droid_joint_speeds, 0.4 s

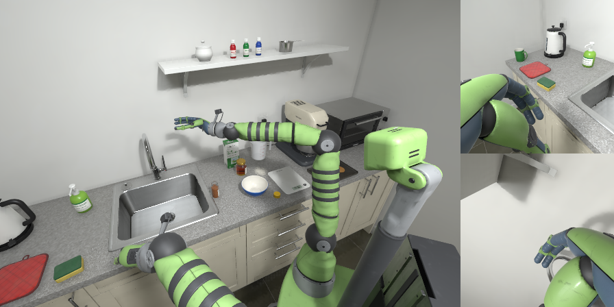R joints -10 2 -6 94 46 -7 34, 730 -301 467, 81 58 9, 59 -80 -15, 104, tips 15 -19 143, 23 100 144, 6 101 144. L joints -12 -6 11 108 -41 43 70, 559 170 266, 24 -38 -89, -90 -44 -6, 61, tips 15 -3 145, 23 -79 144, 6 -79 144. Torso joints 343. Camera 169 400 851, 34 -77 -54, -93 -38 -5

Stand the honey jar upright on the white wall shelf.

[-0.70, 0.08, -0.72, 0.16, 0.32, -0.67, -0.08, 0.12, 0.000, 0.000, 0.000, 0.000, 0.000, 0.000, 0.000, 0.000, 0.000, -0.04, 0.31, 0.05, 0.04, -0.20, -0.06, -0.17, 0.48, 0.000, 0.000, 0.000, 0.000, 0.000, 0.000, 0.000, 0.000, 0.000, -0.001]
